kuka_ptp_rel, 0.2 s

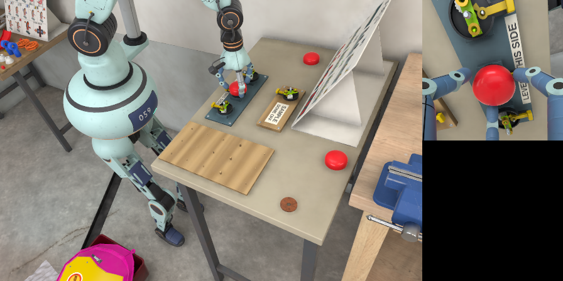R joints -24 25 122 -7 27 -101, 356 166 42, 0 0 -100, -66 75 0, 63, tips 0 -40 147, 34 20 147, -35 20 146. Torso joints 287. Base. Camera 820 -603 744, -44 54 -72, 86 49 -16

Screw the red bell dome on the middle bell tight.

PTP_REL {A1 0.18, A2 0.13, A3 -0.29, A4 0.79, A5 0.43, A6 -25.95}
